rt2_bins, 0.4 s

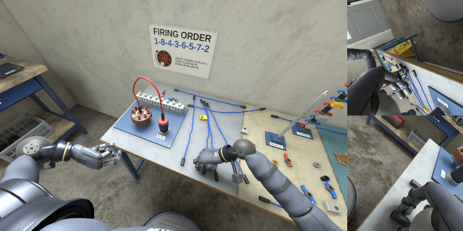R 385 -61 15, -7 1 -100, 3 100 0, 25, tips 15 26 124, 24 67 126, 6 66 125, -10 41 66, -21 39 60. L 315 307 159, 83 -35 -44, 50 81 29, 26, tips 15 -26 124, 24 -67 125, 6 -67 125, -10 -40 66, -21 -39 60. Base. Camera 127 19 638, 65 16 -74, 24 -97 0

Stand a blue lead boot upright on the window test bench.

0 128 128 128 128 128 128 219 128 133 128 128 121 128 128 123 128 128 128 128 128 128 128 128 128 128 128 128 128 185 128 128 128 128 128 128 128 128 128 128 128 128 128 128 128 128 128 128
